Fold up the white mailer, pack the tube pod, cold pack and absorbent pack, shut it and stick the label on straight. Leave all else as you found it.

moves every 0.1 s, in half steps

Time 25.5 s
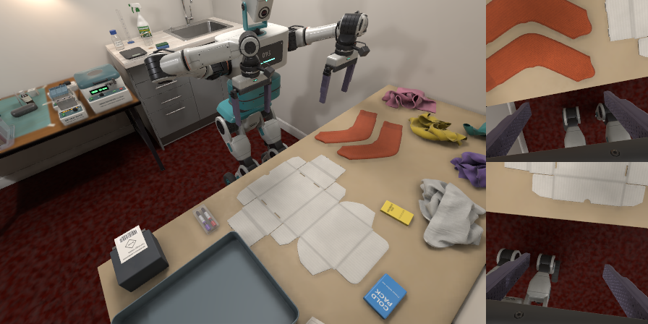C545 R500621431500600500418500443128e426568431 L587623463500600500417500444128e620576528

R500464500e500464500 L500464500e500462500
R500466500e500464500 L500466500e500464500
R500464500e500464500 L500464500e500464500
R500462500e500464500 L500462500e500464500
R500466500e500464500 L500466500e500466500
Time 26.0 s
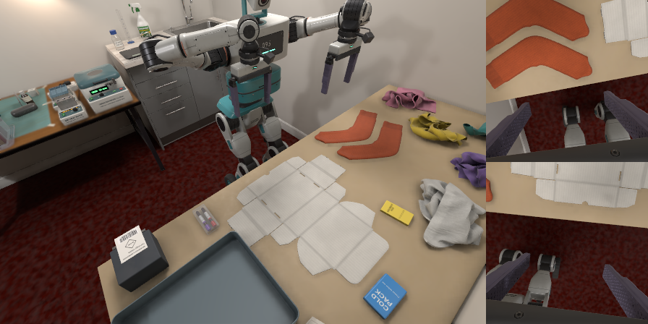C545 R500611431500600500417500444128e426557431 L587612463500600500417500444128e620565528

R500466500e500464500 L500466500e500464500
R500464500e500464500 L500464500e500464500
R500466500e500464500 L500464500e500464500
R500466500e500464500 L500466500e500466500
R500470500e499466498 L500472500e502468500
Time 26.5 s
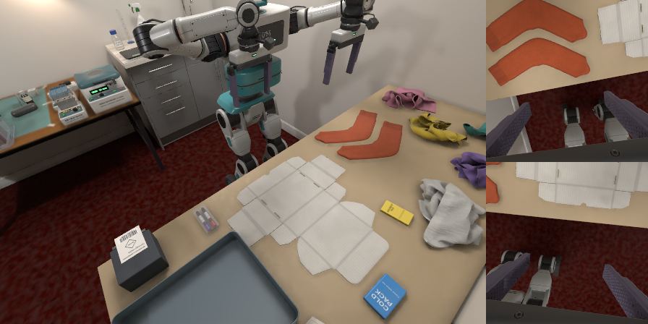C545 R500602431500600500417500443128e426547431 L587604463500600500417500444128e620555528

R500482500e499474498 L500482500e504474501
hold
hold
hold
hold
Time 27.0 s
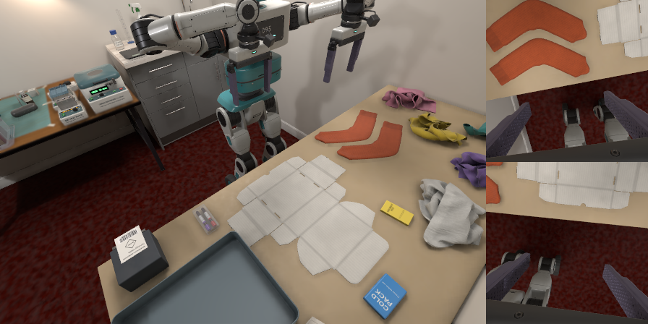C545 R500600431500600500417500444128e426544431 L587601463500600500417500444128e621552528

hold
R500498500 B500500499
B500500494
B501500485
B501500474
R498500500 B501500465
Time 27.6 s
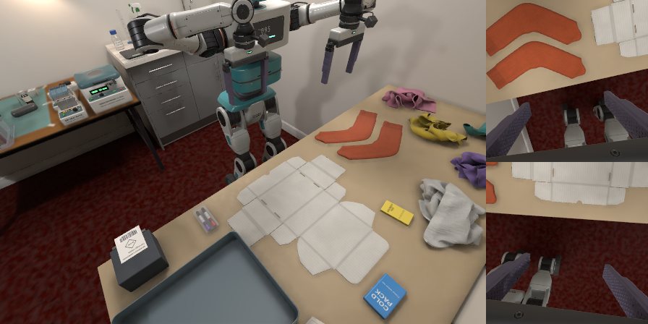C545 R495600431500600500415500447128e421544434 L584601459500600500415500447128e620552522

L498500500 B502500457
B502500449
L499500498 B502500442
R498500500 B503500436
B503500431
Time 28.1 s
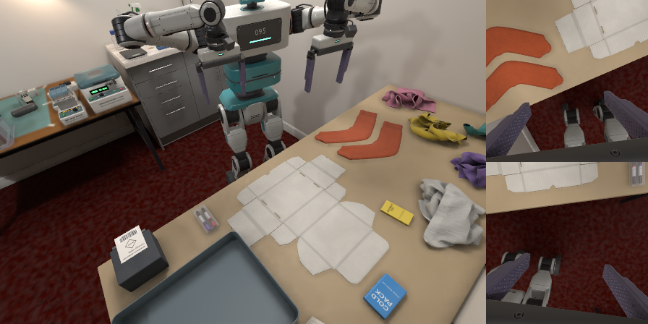C545 R473600433500600500406500466128e401544451 L565601442500600500406500466128e614552496

B503500427
B503499424
B503499422
B503500422
R500500502 B504500423
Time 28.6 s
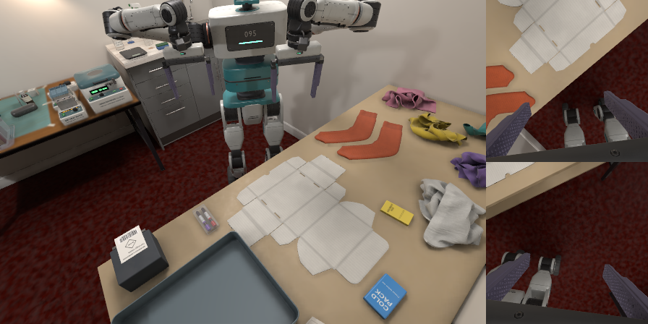C545 R443600444500600500400500495128e379544482 L533601425500600500400500495128e596552463

B504500425
B503500428
B502500433
B502500438
B502500445
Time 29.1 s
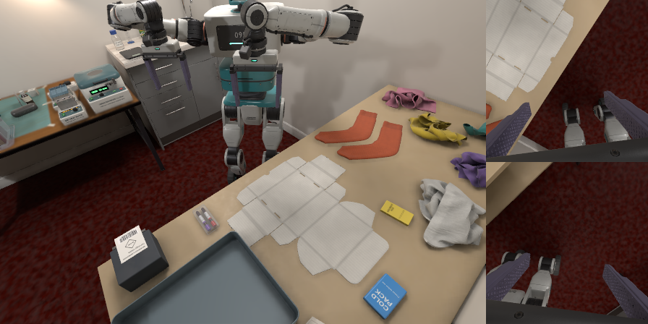C545 R421600460500600500402500520128e368544515 L504601419500600500402500520128e572552438

R500500498 B502500452
B502500460
B502500469
L502500500 B501500478
R502500499 B500500488
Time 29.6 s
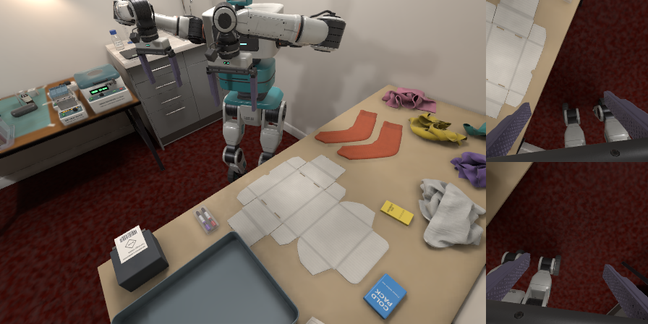C545 R409600472500600500407500536128e366544533 L484601418500600500407500536128e557552427

L502500499 B502500494
L502500499 B510500488
R499500498 B523499474
L494502499 B537498459
B547498447
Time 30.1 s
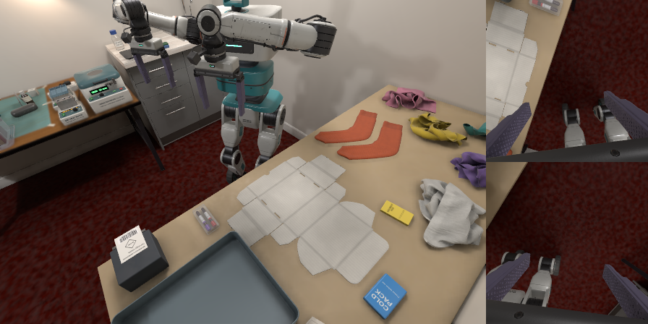C545 R401600472500600500410500543128e363544535 L471601412500600500410500543128e544552414

R496502499 B555497438
B559497433
B560496432
B558496434
B552497440
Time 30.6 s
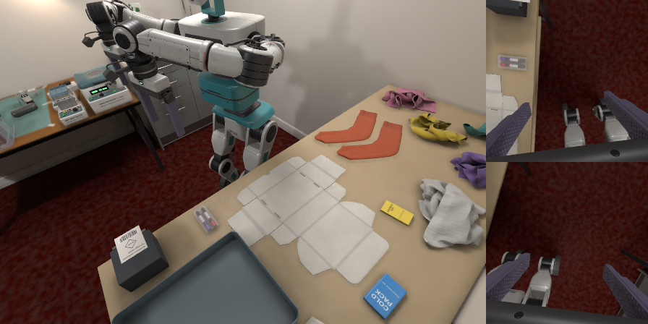C545 R374600470500600500422500563128e351544541 L430601395500600500422500563128e496552379

B544498449
B533498461
B521499475
hold
R504498499 L506498500 B500500503
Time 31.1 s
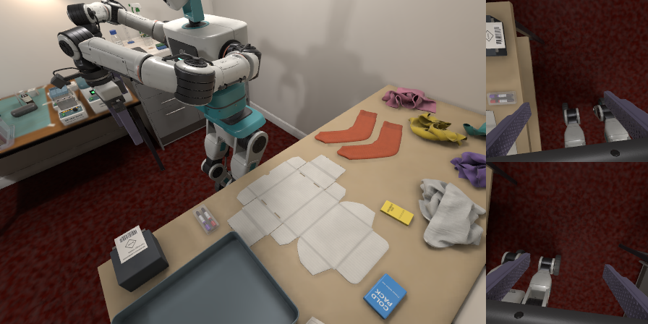C545 R357600472500600500433500574128e347544546 L400602390501600500433500574128e469552366

B498500513
B499500521
B500500528
R500500498 B500500535
B500500542
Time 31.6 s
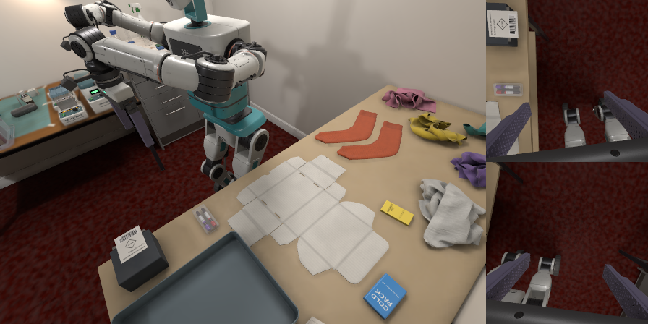C545 R360600463500600500426500568128e342544535 L410601385500600500426500568128e481552367

B500500549
L500500498 B499500556
B498500562
B498500566
L502500500 B499500570
